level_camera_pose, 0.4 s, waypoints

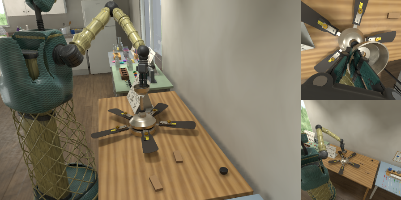R -75 601 1738, -4 98 -19, -20 -19 -96, 9. Base. Camera 1708, -2 39 92, 100 4 0
R481650685496598481480481404009 B500500500

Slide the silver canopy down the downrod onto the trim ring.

R481652682494598481475480405000
